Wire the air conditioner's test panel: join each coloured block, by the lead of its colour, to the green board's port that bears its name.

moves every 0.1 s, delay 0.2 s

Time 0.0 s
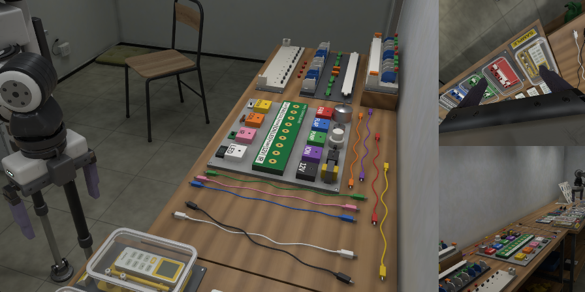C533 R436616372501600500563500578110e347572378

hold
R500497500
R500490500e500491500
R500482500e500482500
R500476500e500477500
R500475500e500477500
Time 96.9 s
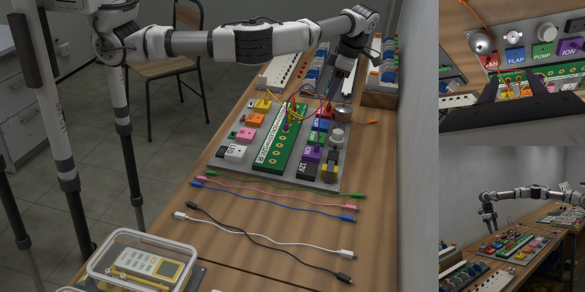C533 R584638530482598506476501403064e519582479

R535501499499484476500
R534501499501484476500
R534500499502484476500
R534502499504484476500
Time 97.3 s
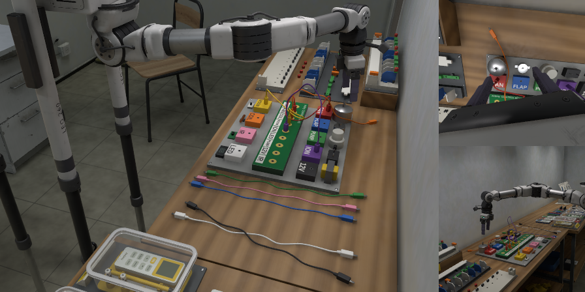C533 R598638529512599501498501400084e517579476

R534505500505485476500
R528518500505487480500
R518538500504491487500
R509546501503495493500
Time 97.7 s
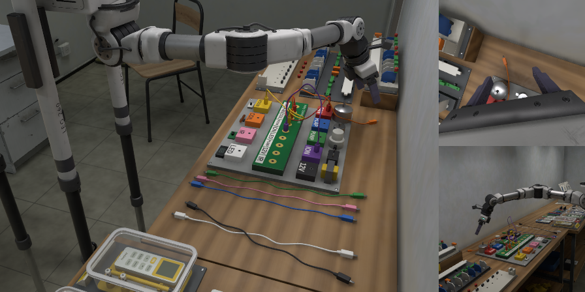C533 R614639529548587513524501403084e514582468

R504537500
R501521500
R499509500
hold
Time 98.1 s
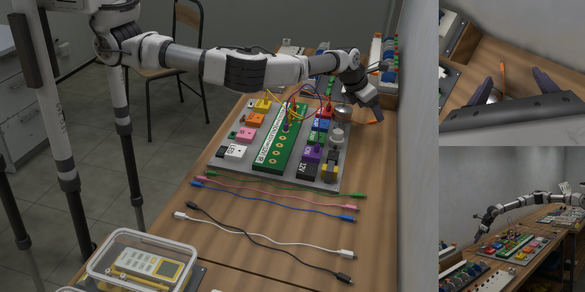C533 R618655529554582519531502405084e514593465

hold
hold
R505504501
R510508502
R515512504500501499500
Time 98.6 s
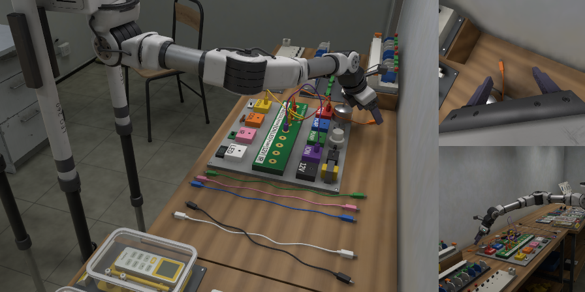C533 R618656529554582519530502405084e514595466

R518514505499501499500
R516517503
R510520502499500499500
R504518501
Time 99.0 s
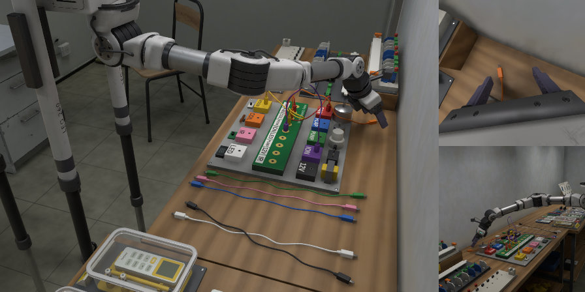C533 R624661530555582518529501404084e516598472

R501513501
hold
hold
hold
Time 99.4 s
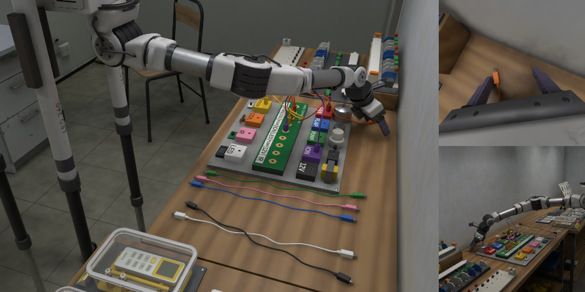C533 R626668531556581517529500404084e517602476

hold
R500501500500500500460
R500501500500500500460
R500501500500500500460
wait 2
R501501500500500500460
R500501500500500500463
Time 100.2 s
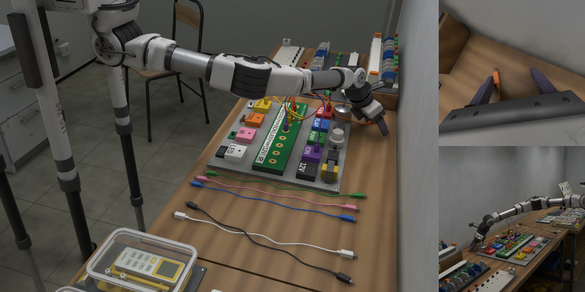C533 R626668531556581518529500404069e517603476

hold
hold
hold
R501501500
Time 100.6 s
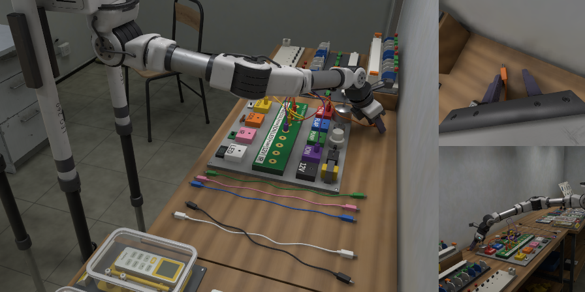C533 R626668531556581518529500404036e517603476

hold
hold
hold
hold
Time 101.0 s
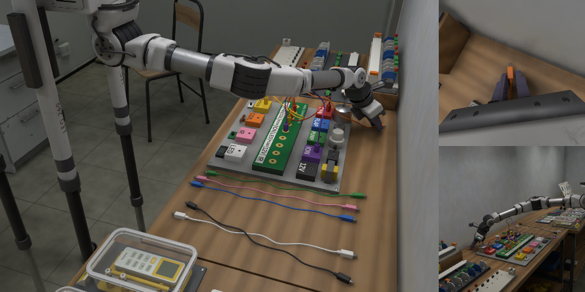C533 R626668531556581518529500404018e517603476

R502500500
R503501500
R504501501
hold
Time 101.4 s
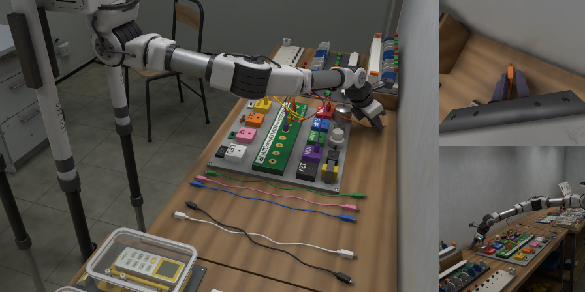C533 R627668531556581518530500404018e517603476

hold
hold
R501501500500500500482
hold
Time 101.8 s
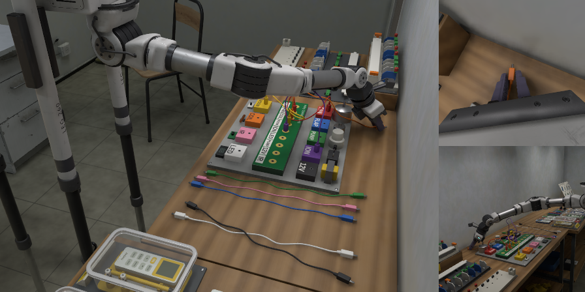C533 R627668531556581518529500404018e518603477

hold
hold
hold
hold
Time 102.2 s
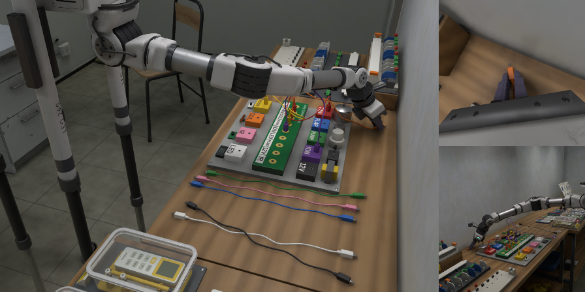C533 R627668531556581518529500404011e518603477

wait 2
R500489500
R500475500
R498460500499500501500
R494453502499499503500
